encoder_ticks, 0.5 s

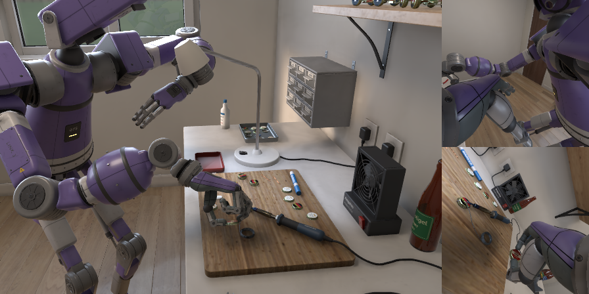R joints 78 11 -49 90 9 -63 4, 658 21 844, 48 -18 -86, 70 67 25, 13, tips 18 27 107, 18 65 108, 6 44 67, -10 41 59. L joints 66 102 -41 142 151 -60 -35, 207 162 976, -59 -32 -74, -37 92 -11, 96, tips 15 12 123, 21 -106 124, 4 -106 125, -13 -107 122. Torso joints 345. Camera 1049 -498 1316, -58 71 -40, 78 63 -1
2930,2173,1496,3073,2153,1327,2096,13,18,27,107,18,65,108,6,44,67,-10,41,59,2796,3209,1585,3665,3765,1362,1655,96,15,12,123,21,-106,124,4,-106,125,-13,-107,122,345

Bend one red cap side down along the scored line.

2898,2249,1424,3160,2098,1454,2000,0,16,30,105,19,59,106,6,44,67,-10,41,59,2796,3209,1586,3666,3765,1362,1656,96,15,12,123,21,-106,124,4,-106,125,-13,-107,122,345
